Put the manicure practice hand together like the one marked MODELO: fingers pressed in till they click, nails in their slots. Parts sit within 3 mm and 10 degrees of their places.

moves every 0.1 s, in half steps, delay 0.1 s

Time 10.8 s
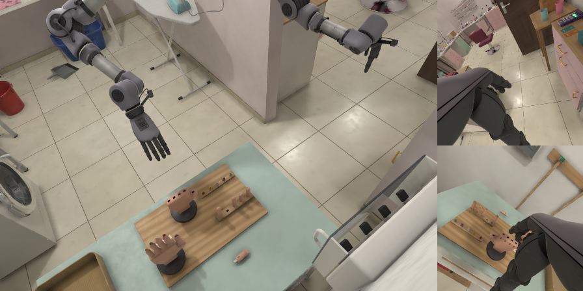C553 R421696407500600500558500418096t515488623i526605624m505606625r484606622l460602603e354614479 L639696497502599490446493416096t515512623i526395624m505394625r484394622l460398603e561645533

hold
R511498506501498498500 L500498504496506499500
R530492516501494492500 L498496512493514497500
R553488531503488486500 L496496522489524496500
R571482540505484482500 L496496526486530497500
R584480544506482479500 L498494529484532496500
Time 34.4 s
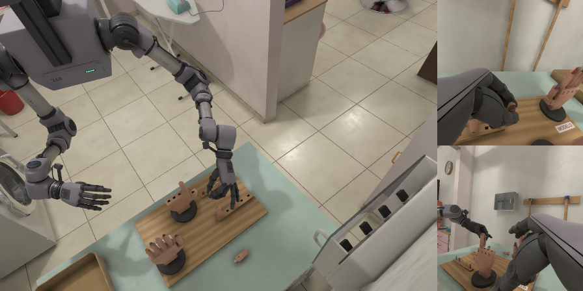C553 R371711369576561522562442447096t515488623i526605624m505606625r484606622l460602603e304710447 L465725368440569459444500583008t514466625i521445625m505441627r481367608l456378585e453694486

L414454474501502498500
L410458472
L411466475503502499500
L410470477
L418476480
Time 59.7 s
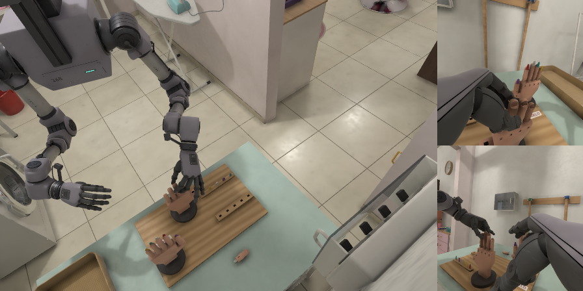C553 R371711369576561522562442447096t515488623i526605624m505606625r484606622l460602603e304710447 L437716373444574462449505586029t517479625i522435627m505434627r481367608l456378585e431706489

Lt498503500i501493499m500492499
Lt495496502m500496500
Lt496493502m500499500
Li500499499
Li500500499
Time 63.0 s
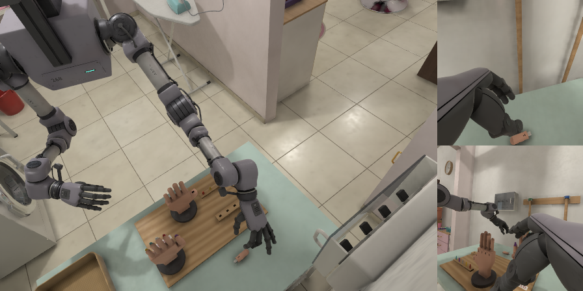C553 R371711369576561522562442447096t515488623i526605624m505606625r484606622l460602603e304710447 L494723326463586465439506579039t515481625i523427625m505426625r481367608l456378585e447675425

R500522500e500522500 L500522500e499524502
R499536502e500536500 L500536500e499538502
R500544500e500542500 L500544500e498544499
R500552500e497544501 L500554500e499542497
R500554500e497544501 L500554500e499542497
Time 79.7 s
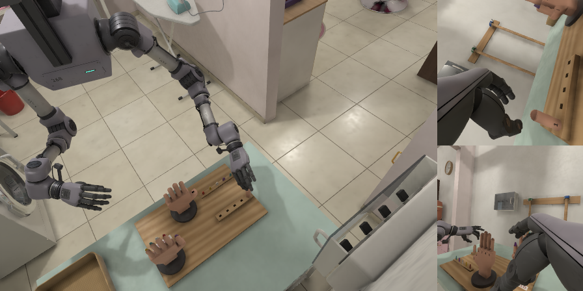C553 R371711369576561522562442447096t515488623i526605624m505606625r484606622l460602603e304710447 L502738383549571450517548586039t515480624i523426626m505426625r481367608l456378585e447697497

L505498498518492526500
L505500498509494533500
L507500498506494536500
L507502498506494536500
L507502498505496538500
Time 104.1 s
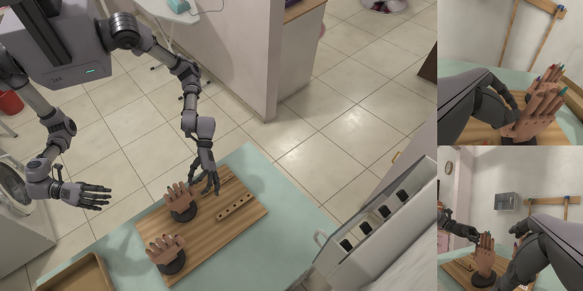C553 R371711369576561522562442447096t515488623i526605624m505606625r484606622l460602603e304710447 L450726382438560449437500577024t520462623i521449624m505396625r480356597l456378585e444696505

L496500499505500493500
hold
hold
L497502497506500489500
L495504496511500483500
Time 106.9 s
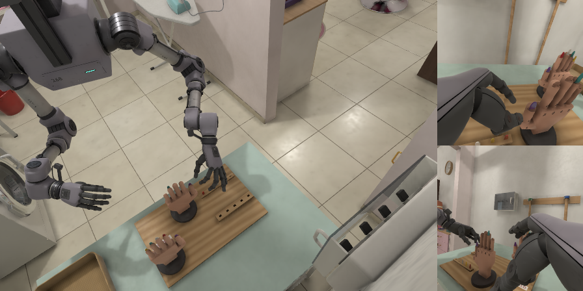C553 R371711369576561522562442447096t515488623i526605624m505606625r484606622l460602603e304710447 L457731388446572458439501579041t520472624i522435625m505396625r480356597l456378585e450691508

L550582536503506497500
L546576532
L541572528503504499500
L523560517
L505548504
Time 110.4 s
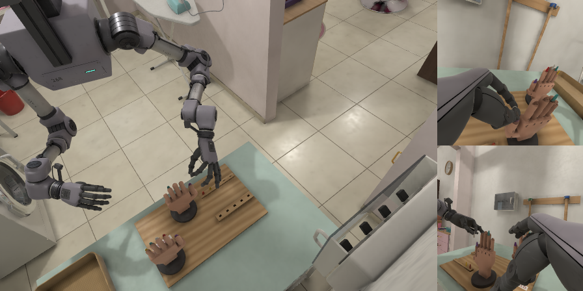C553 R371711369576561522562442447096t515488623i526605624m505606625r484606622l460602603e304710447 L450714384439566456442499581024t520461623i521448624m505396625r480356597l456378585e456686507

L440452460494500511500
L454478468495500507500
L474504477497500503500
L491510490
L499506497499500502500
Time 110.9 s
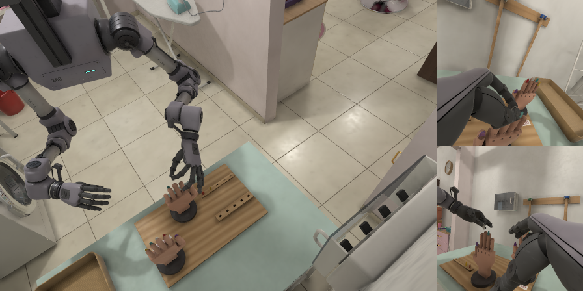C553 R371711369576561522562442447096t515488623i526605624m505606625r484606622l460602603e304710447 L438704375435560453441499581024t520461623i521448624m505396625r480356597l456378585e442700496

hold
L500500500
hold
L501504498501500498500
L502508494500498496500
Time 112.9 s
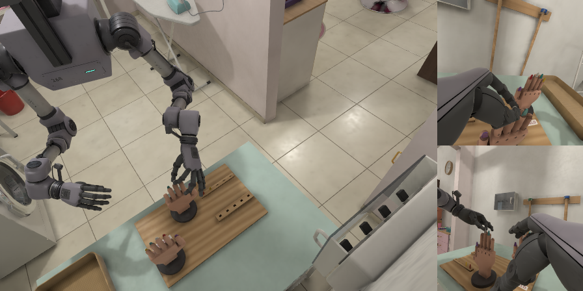C553 R371711369576561522562442447096t515488623i526605624m505606625r484606622l460602603e304710447 L438708374440566454440502580024t520461623i521448624m505396625r480356597l456378585e435703493

L496502499508500490500
L495504496510500485500
L495502496507500488500
hold
Lt500495500i500499500
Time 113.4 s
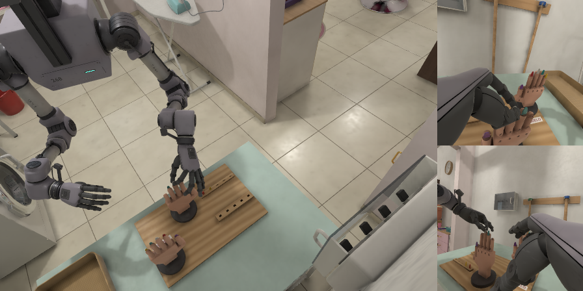C553 R371711369576561522562442447096t515488623i526605624m505606625r484606622l460602603e304710447 L438709373446573458440502580024t520461623i521448624m505396625r480356597l456378585e430706488

Lt501490499
Lt501501500i501494501
Lt502506497i501494500
L501500498t503505497i501494500
Lt502506496i501494500
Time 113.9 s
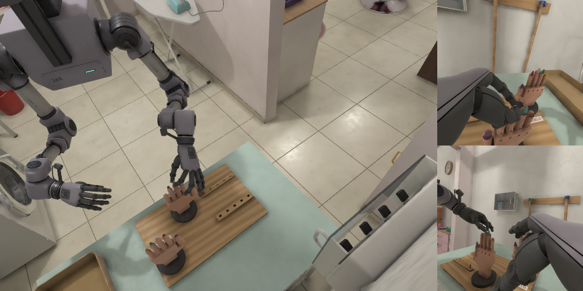C553 R371711369576561522562442447096t515488623i526605624m505606625r484606622l460602603e304710447 L438709373446573458440502580029t522463622i521442625m505396625r480356597l456378585e430706488

Lt499507501i501494501
Lt497506503
hold
Lt499501502
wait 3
L509478505
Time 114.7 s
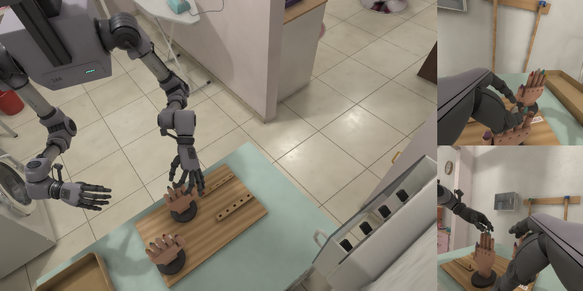C553 R371711369576561522562442447096t515488623i526605624m505606625r484606622l460602603e304710447 L438709373446573458440502580041t521471624i522435625m505396625r480356597l456378585e430706488

L518466513t500501500
L534506524
L544558531502502501500
L544588536
L545592534502500501500
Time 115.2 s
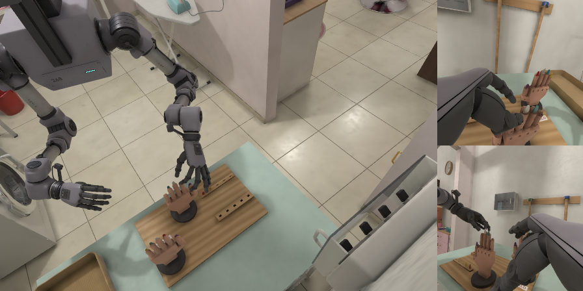C553 R371711369576561522562442447096t515488623i526605624m505606625r484606622l460602603e304710447 L444711378446573459441502581041t520472624i522435625m505396625r480356597l456378585e442700496

L545594534
L545598534
L545598534503500499500
L545596534
L544592531
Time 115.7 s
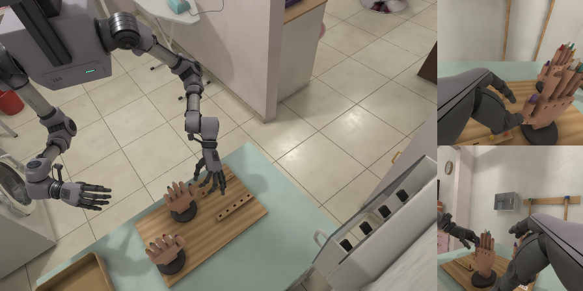C553 R371711369576561522562442447096t515488623i526605624m505606625r484606622l460602603e304710447 L456737387445574460441500581042t520472624i522435625m505396625r480356597l456378585e446695505

L539586528501500498500
L521574517
L505554504
L496528499
L498510499
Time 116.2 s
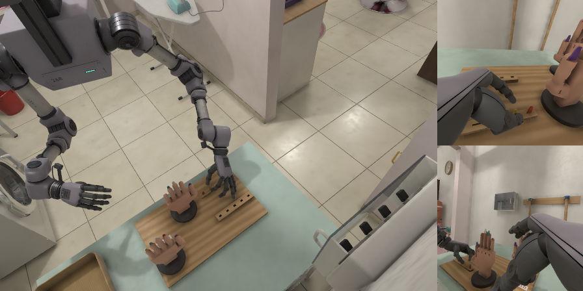C553 R371711369576561522562442447096t515488623i526605624m505606625r484606622l460602603e304710447 L464758392446574460441500581042t520472624i522435625m505396625r480356597l456378585e445696503

hold
hold
Lt500494500i499506500
Lt500488500
Lt500488500i499506500
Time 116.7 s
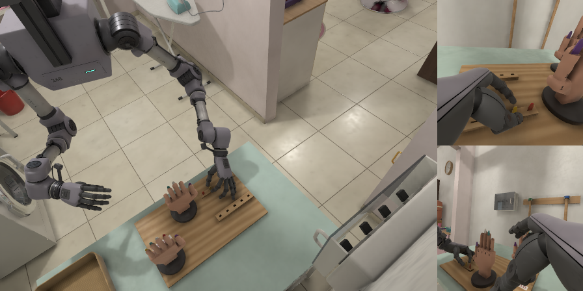C553 R371711369576561522562442447096t515488623i526605624m505606625r484606622l460602603e304710447 L463759392446574461441500581037t521469625i522438626m505396625r480356597l456378585e444697502

Li499507499
Li499507498
hold
Lt500499499i500505498
Lt499501499i499506498
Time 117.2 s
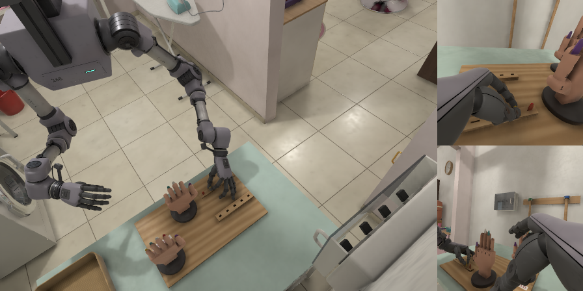C553 R371711369576561522562442447096t515488623i526605624m505606625r484606622l460602603e304710447 L463759392446574461441500581025t520461625i521446624m505396625r480356597l456378585e444697502

Lt498503499i499507498
hold
Lt500497498
Lt502490497i500502500
L500498500
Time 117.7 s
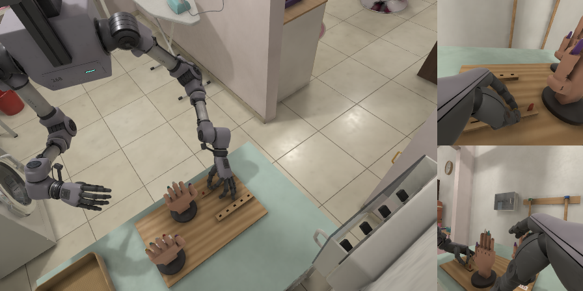C553 R371711369576561522562442447096t515488623i526605624m505606625r484606622l460602603e304710447 L463759392446574461441500581026t519464624i521450624m505396625r480356597l456378585e444697502

L498480499
L496458499i500497500
L484436498503500497500t502494498i501494501
L471420498i501494500
L462412494503498497500i500499499
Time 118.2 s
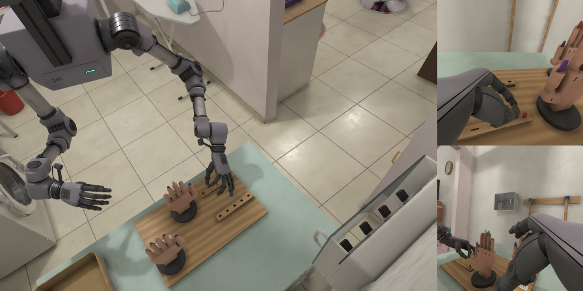C553 R371711369576561522562442447096t515488623i526605624m505606625r484606622l460602603e304710447 L461748392447576462441500581023t521458622i521443626m505396625r480356597l456378585e446695505

L460410493504498495500t501495498i500506497
L460410493504498495500t501493497i499509497
L458408493501498496500t500493497i499506499
L458410493503498497500
L457412490503500497500
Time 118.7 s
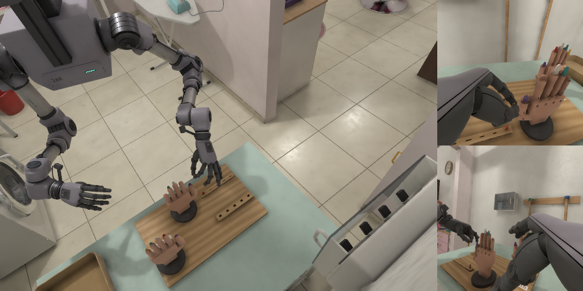C553 R371711369576561522562442447096t515488623i526605624m505606625r484606622l460602603e304710447 L450724391451579462439500579021t521455621i521443625m505396625r480356597l456378585e447692510

L453418478504500495500t499494498i499506499
L445430464504498495500
L440454445504498495500
L437476434504498495500
L438492425504500495500
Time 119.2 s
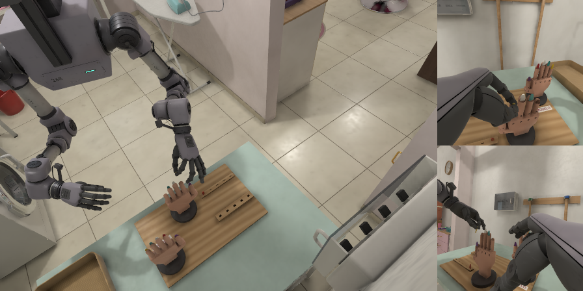C553 R371711369576561522562442447096t515488623i526605624m505606625r484606622l460602603e304710448 L437707382456582464437500578020t520455622i521443626m505396625r480356597l456378585e430706492

L444502427504500495500
L460514447
L479524466
L494522487501500498500
hold
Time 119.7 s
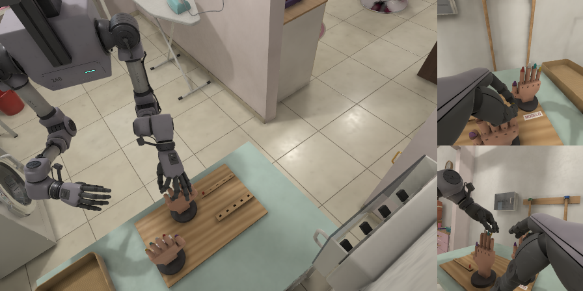C553 R371711369576561522562442447096t515488623i526605624m505606625r484606622l460602603e304710447 L426709368458584466437500578020t519454621i521442626m505396625r480356597l456378585e398710466

hold
hold
L502500501 B500499500
L506500502 B500498500
L508500501 B500496500
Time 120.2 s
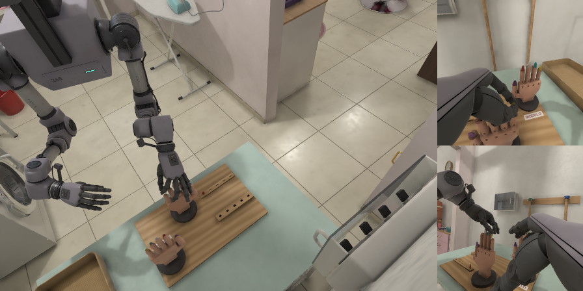C553 R371711369576561522562442447096t515488623i526605624m505606625r484606622l460602603e304710447 L426710367459584466437500578020t519454621i521442626m505396625r480356597l456378585e397710465

L514500503 B500493500
L518500505 B500490500
L521500506 B500488500
L525500507 B500486500
L527500508 B500485500
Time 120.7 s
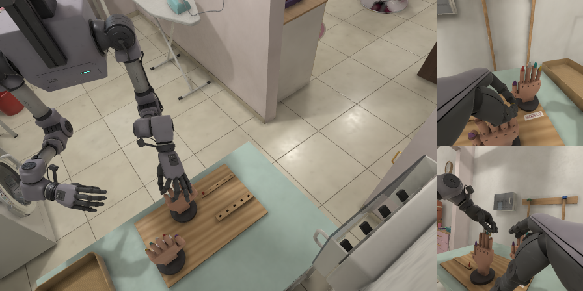C553 R367711368576561522562442447096t515488623i526605624m505606625r484606622l460602603e300710446 L426710367458584466437500578020t519454621i521442626m505396625r480356597l456378585e400710467

L527500508 B500486500
L527500508 B500487500
L525500507 B500488500
L519500505 B500489500
L514500503 B500491500
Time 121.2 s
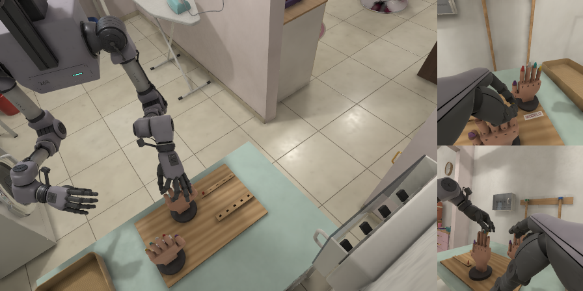C553 R360711366576561522562442447096t515488623i526605624m505606625r484606622l460602603e293710444 L426710367458584466437500578020t519454621i521442626m505396625r480356597l456378585e405710470

L510500502 B500495500
hold
hold
hold
hold
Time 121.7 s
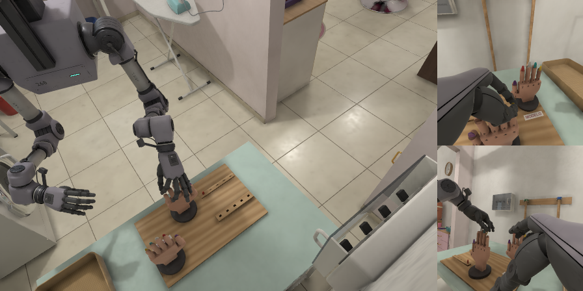C553 R358711365576561522562442447096t515488623i526605624m505606625r484606622l460602603e291710444 L426710367459584466437500578020t519454621i521442626m505396625r480356597l456378585e406709471

L497500501496494499500
L497502503491486496500
L493506506487480495500
L493506506483476494500
L493506506483474494500
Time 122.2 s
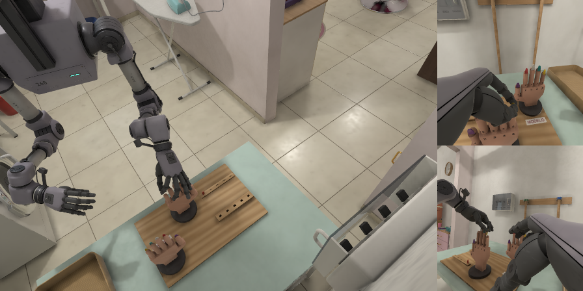C553 R358711365576561522562442447096t515488623i526605624m505606625r484606622l460602603e291710444 L426710368465583456429508570020t519454621i521442626m505396625r480356597l456378585e399710473

L492504505483476494500
L492504503486480492500
L495504502489484494500
L499502502494490498500
hold
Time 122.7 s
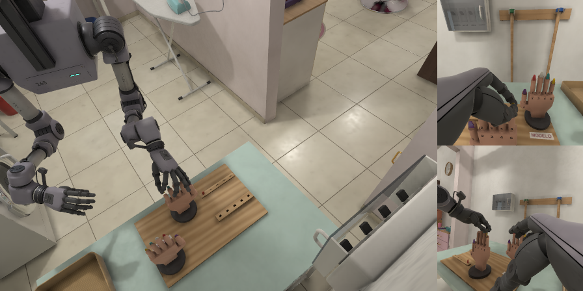C553 R358711365576561522562442447096t515488623i526605624m505606625r484606622l460602603e291710444 L425711368479577440418520554020t519454621i521442626m505396625r480356597l456378585e379710476

L500500500
hold
hold
L503502497502504501500
L506506496504506501500
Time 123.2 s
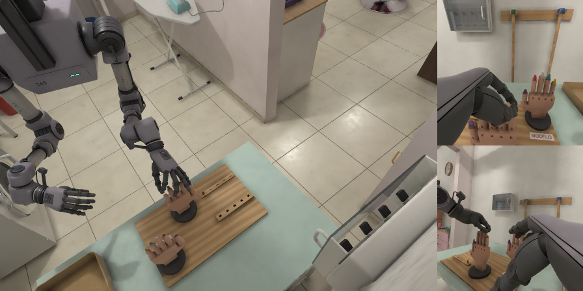C553 R358711365576561522562442447096t515488623i526605624m505606625r484606622l460602603e291710444 L425711368479577440418520553020t519454621i521442626m505396625r480356597l456378585e377710477

L507506494506506502500
L504506495505506504500
L501506496
L501504498
L498504499
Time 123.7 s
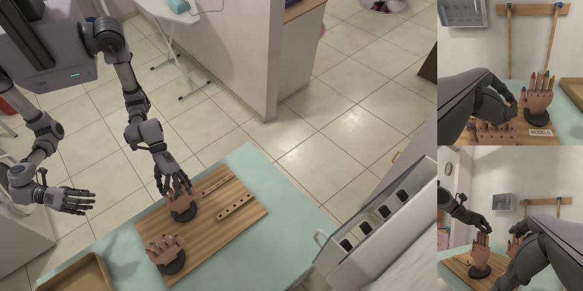C553 R358711365576561522562442447096t515488623i526605624m505606625r484606622l460602603e291710444 L426713367475579444420516558020t519454621i521442626m505396625r480356597l456378585e384711476

hold
L498502499
L500502500
L500504500499500502500
L502504501496500505500
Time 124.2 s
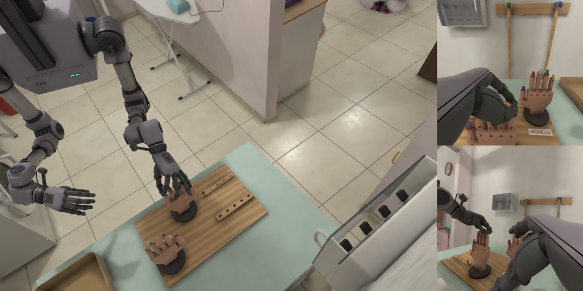C553 R358711365576561522562442447096t515488623i526605624m505606625r484606622l460602603e291710444 L425714367475579444420516558020t519454621i521442626m505396625r480356597l456378585e383711476

L502504501
hold
hold
hold
hold
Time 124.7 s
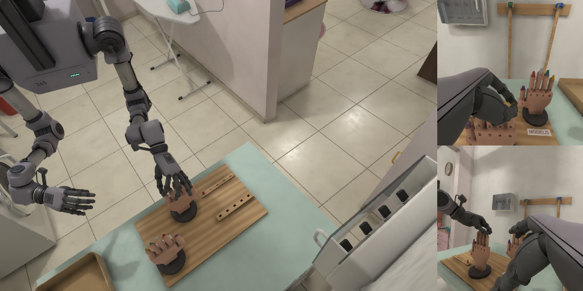C553 R358711365576561522562442447096t515488623i526605624m505606625r484606622l460602603e291710444 L425714367473577442420515557020t519454621i521442626m505396625r480356597l456378585e384711477

hold
hold
L502500501
hold
hold
hold
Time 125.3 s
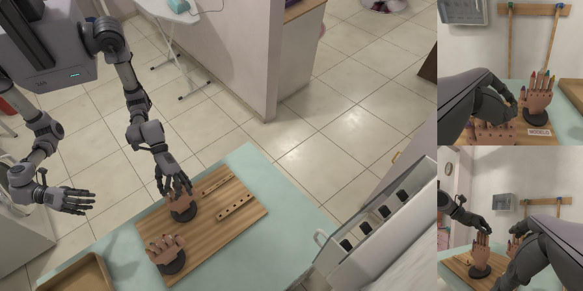C553 R358711365576561522562442447096t515488623i526605624m505606625r484606622l460602603e291710444 L426714367473577442420515557020t519454621i521442626m505396625r480356597l456378585e385711478

L502504501496500505500
L503508503495500509500
hold
hold
hold
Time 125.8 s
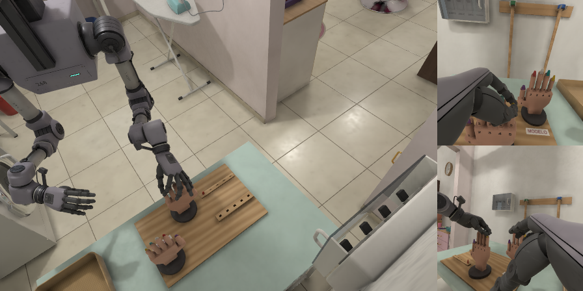C553 R358711365576561522562442447096t515488623i526605624m505606625r484606622l460602603e291710444 L426715368470575441419514557020t519454621i521442626m505396625r480356597l456378585e387711480

L500500500
Lt502510501i500495500
Lt505513500i501494500
Lt508513500
Lt501514501i500496500
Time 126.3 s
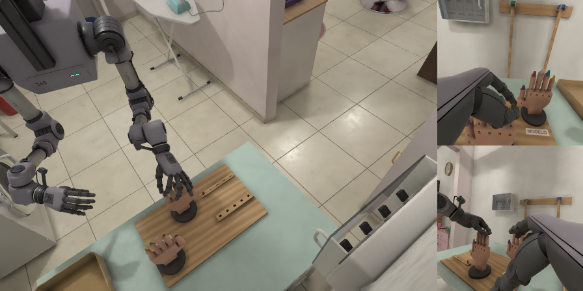C553 R358711365576561522562442447096t515488623i526605624m505606625r484606622l460602603e291710444 L426715368471575440419514557029t522461622i522439626m505396625r480356597l456378585e387711480

Lt497507502
Lt495503502i500499499
Lt497499502
hold
hold
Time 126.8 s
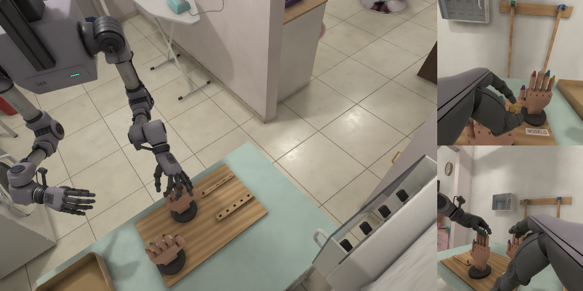C553 R358711365576561522562442447096t515488623i526605624m505606625r484606622l460602603e291710444 L426715368470575440419514557041t521472624i522436625m505396625r480356597l456378585e387711480

hold
L500476500
L504452501
L527438514499504502500
L548440531501508503500
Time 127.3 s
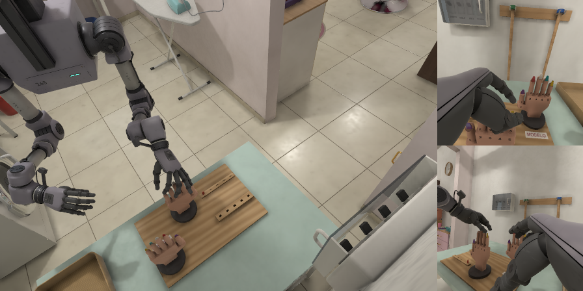C553 R358711365576561522562442447096t515488623i526605624m505606625r484606622l460602603e291710444 L427708368470574440419514557041t520471625i522435625m505396625r480356597l456378585e388711478

L562454540503510503500
L560472540503512503500
L557484536503512503500
L555518536505514504500
L552560532504516506500
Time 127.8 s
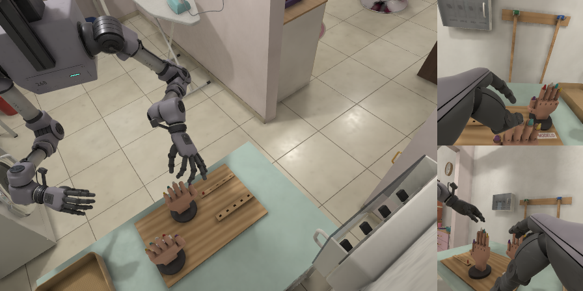C553 R358711365576561522562442447096t515488623i526605624m505606625r484606622l460602603e291710444 L442700378462575446425510566041t520471625i522435625m505396625r480356597l456378585e432696497

L541590526502514505500
L530604518503512503500
L521608512503512503500
L524606511503512503500
L525608514503512503500
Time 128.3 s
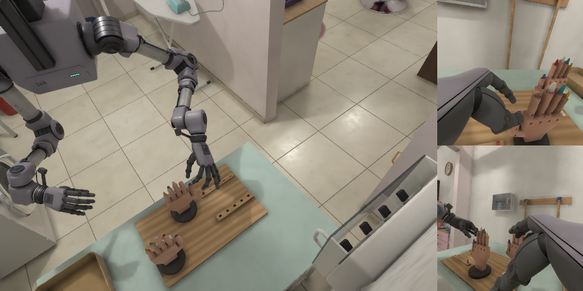C553 R358711365576561522562442447096t515488623i526605624m505606625r484606622l460602603e291710444 L451725384452575454434504575041t520471625i522435625m505396625r480356597l456378585e442685506

L523608513503510503500
L521604512503510503500
L520600510504510501500
L511582504504508501500
L498558499
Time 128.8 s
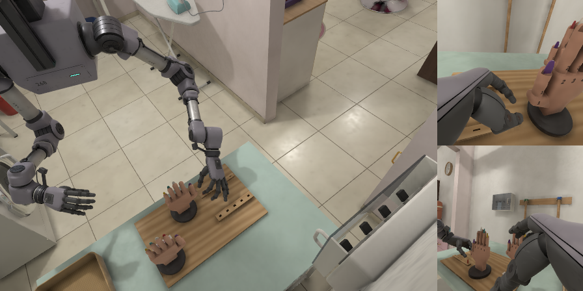C553 R358711365576561522562442447096t515488623i526605624m505606625r484606622l460602603e291710444 L456753387445574460441500581041t520471625i522435625m505396625r480356597l456378585e437693499

L496532499
L498512499
hold
hold
Lt500495500i500505500
Lt500488499i499506500
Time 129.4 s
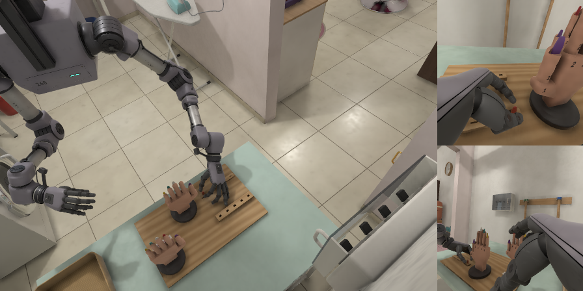C553 R358711365576561522562442447096t515488623i526605624m505606625r484606622l460602603e291710444 L456759387445574461442500582041t520471625i522435625m505396625r480356597l456378585e434696495

Li499506500
Li499507499
Li499507498
hold
Lt500498500i500505499
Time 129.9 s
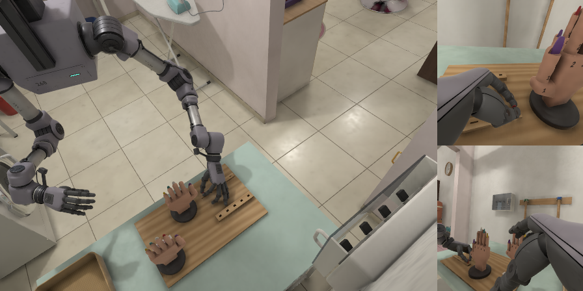C553 R358711365576561522562442447096t515488623i526605624m505606625r484606622l460602603e291710444 L456759387445574462442500582025t520460624i521445625m505396625r480356597l456378585e434696495

Lt500493498i499506499
Lt501490496i499507498
Lt501491497i499508497
Li499509496
Lt501493497
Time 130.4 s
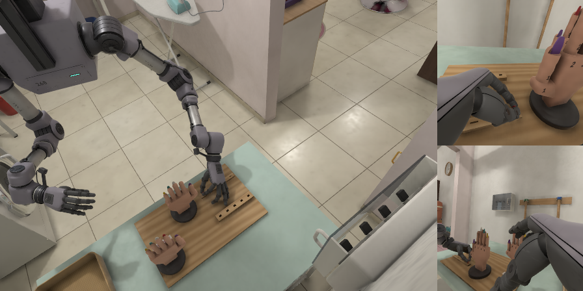C553 R358711365576561522562442447096t515488623i526605624m505606625r484606622l460602603e291710444 L456759387445574462442500582023t520459624i521447625m505396625r480356597l456378585e434696495

L500496500
L497480501
L495460502
L487438506499500502500
L477420510497502503500
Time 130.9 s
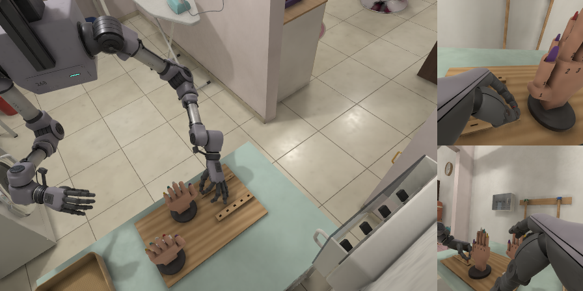C553 R358711365576561522562442447096t515488623i526605624m505606625r484606622l460602603e291710444 L455755387445574461442500582023t520460624i521448624m505396625r480356597l456378585e436694497

L472414513496502505500
L468410511495500507500
L470410501495500509500
L471410491495502509500
L476408478494502511500
